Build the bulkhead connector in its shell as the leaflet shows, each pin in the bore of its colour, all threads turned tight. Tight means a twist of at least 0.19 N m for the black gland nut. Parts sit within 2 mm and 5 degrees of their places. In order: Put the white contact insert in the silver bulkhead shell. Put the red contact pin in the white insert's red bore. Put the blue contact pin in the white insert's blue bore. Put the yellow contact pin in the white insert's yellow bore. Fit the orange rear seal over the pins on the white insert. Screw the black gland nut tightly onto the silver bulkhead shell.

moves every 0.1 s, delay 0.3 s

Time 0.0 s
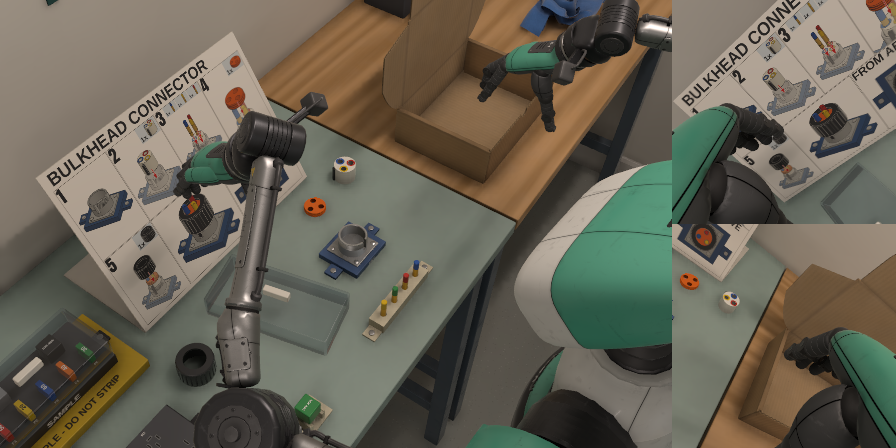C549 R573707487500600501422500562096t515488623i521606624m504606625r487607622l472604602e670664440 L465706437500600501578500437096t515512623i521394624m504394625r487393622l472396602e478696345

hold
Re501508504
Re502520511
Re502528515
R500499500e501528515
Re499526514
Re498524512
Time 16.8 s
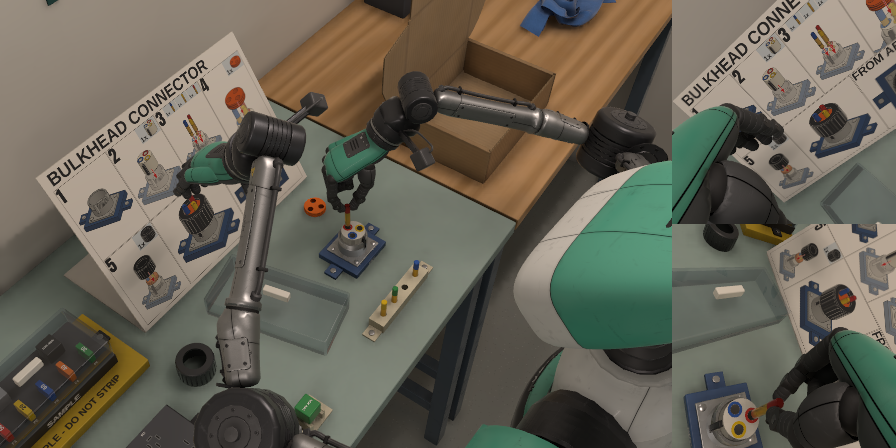C549 R506740466500600500402500479000t515538624i516557625m507545563r490542556l478542551e610714474 L465706437500600501578500437096t515512623i521394624m504394625r487393622l472396602e478696345

R500506500
R501506499
R501505499
R500505500
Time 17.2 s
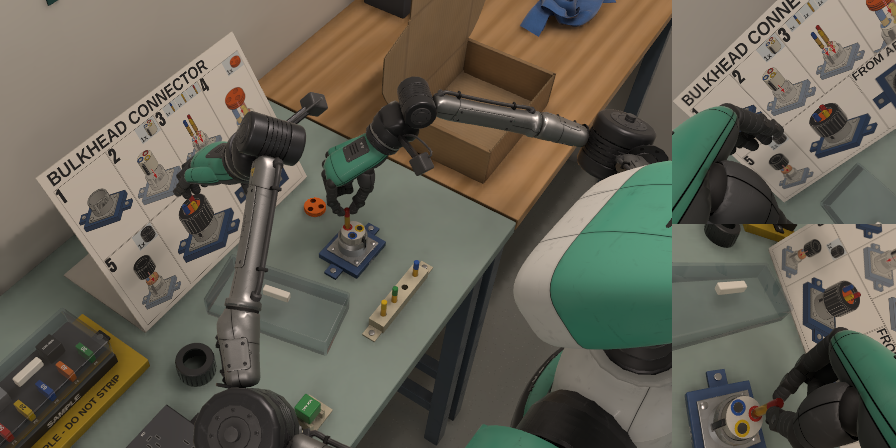C549 R506743466500600500402500479000t515538624i516557625m507545563r490542556l478542551e611715473 L465706437500600501578500437096t515512623i521394624m504394625r487393622l472396602e478696345

R500505500
R500506500
R500505500
R501505500
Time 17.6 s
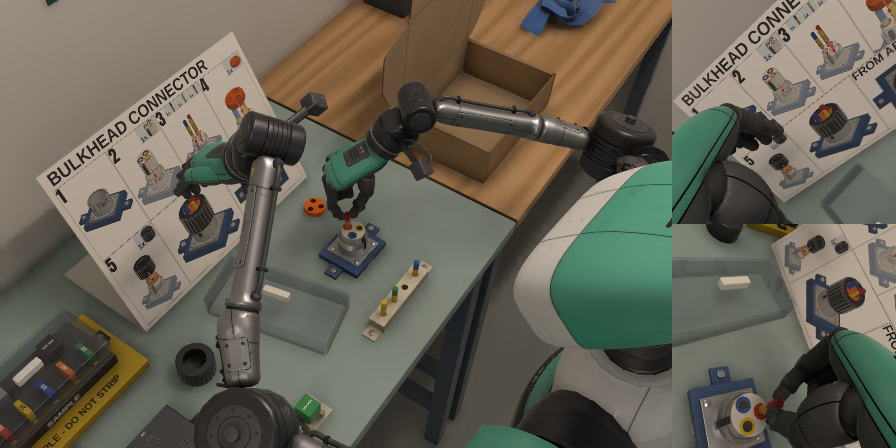C549 R506745466500600500402500479000t515538624i516557625m507545563r490542556l478542551e611716473 L465706437500600501578500437096t515512623i521394624m504394625r487393622l472396602e478696345

R501505500
hold
hold
hold
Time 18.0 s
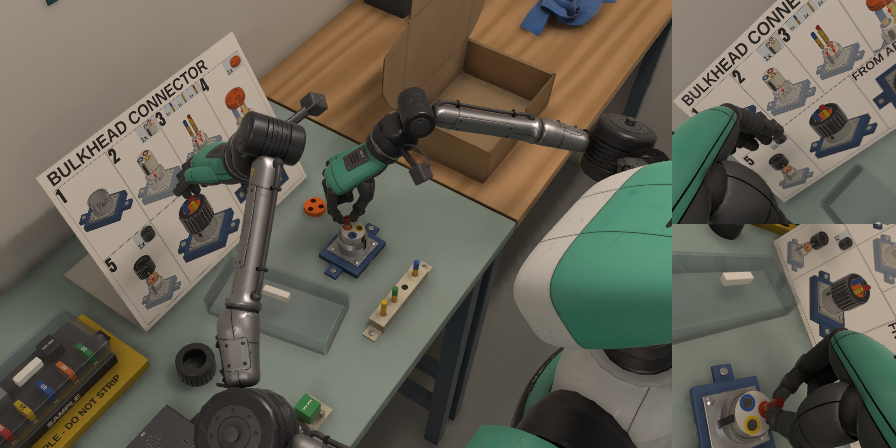C549 R507747466499600500402499479000t515538624i516557625m507545563r490542556l478542551e612717473 L465706437500600501578500437096t515512623i521394624m504394625r487393622l472396602e478696345

R500502500t501508497i501492497
R500501500t500502499i500498499
Rt500499500i500501500
R500500500t500499500i500501500
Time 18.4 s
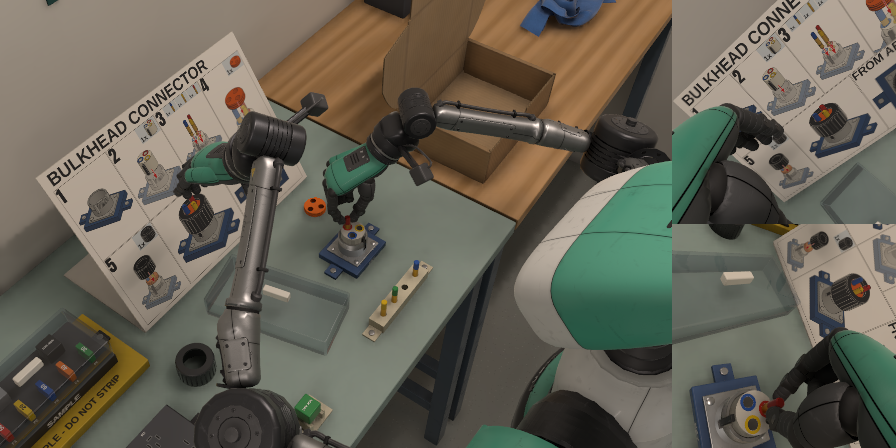C549 R507747466499600500402499479000t515538624i516557625m507545563r490542556l478542551e612717473 L465706437500600501578500437096t515512623i521394624m504394625r487393622l472396602e478696345

R500493500t500498500i500502500
R501485499t500498500i500502500
R508479495500498500500t500494500i499505500m500500502r500499502l500499501
R518480489499496500500i499503500m500499505r500499504l500499504
R529489482499494499500i499502500m500497506l500499503
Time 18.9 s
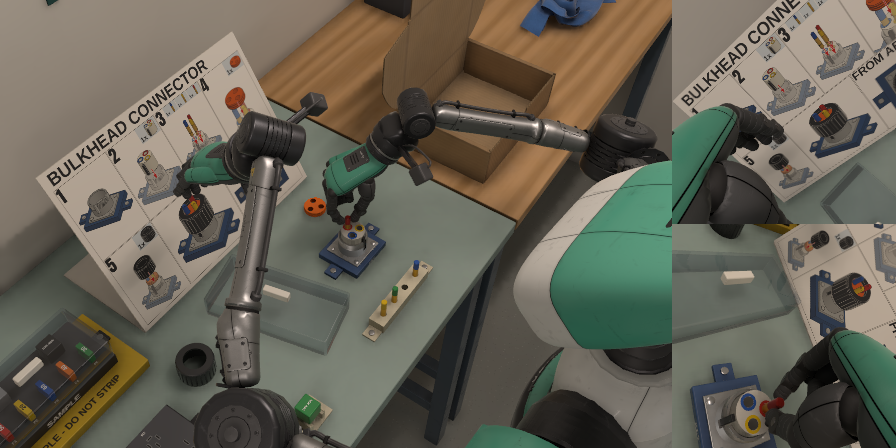C549 R507747466500600500402500479001t515536624i516559625m507545562r490542556l478542551e611717473 L465706437500600501578500437096t515512623i521394624m504394625r487393622l472396602e478696345

R537500477500493499500t500498500m500500505r500499506l501499505e533492500
R540507474500492499500i500501500m499501504l500500503e538490499
R540508474499491500500m499501504r500499505l500500503e539489497
R536511477499492500500m500500502r500500502e535492495
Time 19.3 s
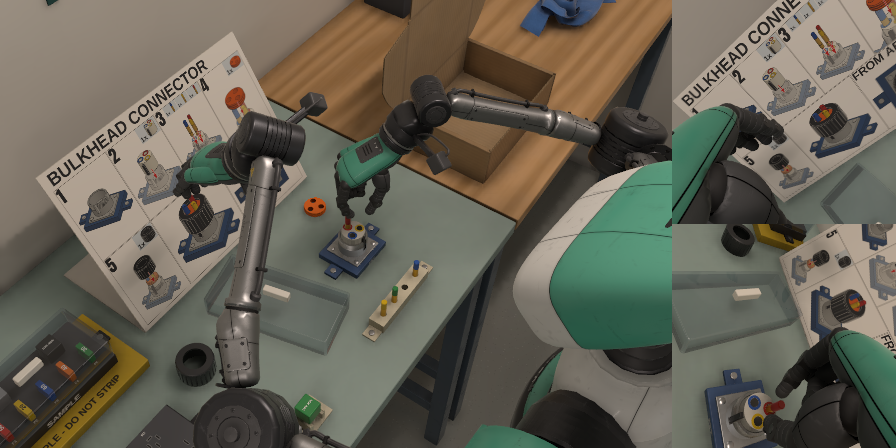C549 R513740461500600500403500474008t515530624i515563625m507543567r490541559l478541554e616714474 L465706437500600501578500437096t515512623i521394624m504394625r487393622l472396602e478696345

R529513482499494500500m500500502r500500502
R518515488499496499500m500500502l501500501
R509515494
R503509498m500500502l500499501
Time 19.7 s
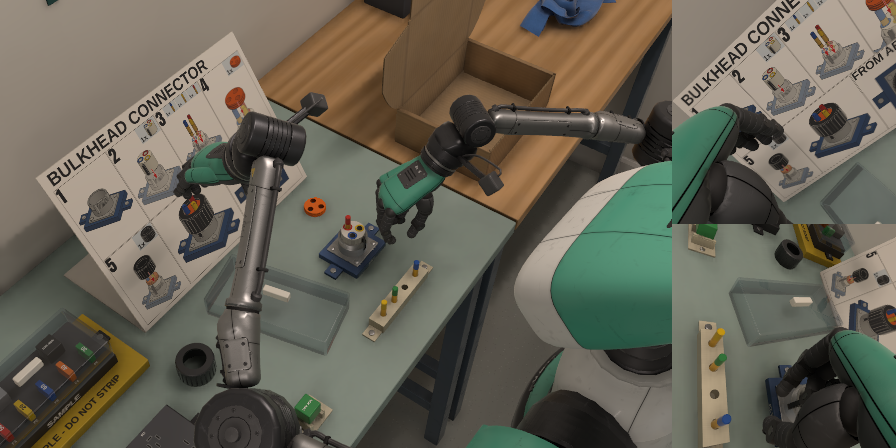C549 R529743451500600500407500463010t515530624i515565625m506544572r490540565l478540558e633710472 L465706437500600501578500437096t515512623i521394624m504394625r487393622l472396602e478696345

Rm500500501l500499501
R500500500
hold
R500501500
